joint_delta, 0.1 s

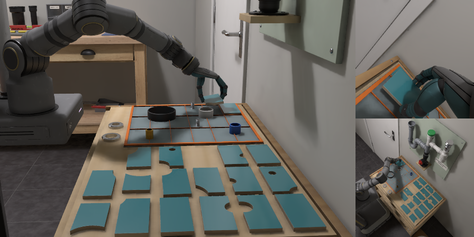R joints 34 59 65 97 67 -46 -99, 618 100 64, 18 -5 -98, 98 0 18, 51, tips 13 7 104, 17 70 105, 3 71 105. Torso joints 482. Base. Camera 435 -1156 406, 5 95 -31, 100 -5 0

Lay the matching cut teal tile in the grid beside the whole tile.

R491517480500467507526485t501517498i501489499m500493499 B500500500
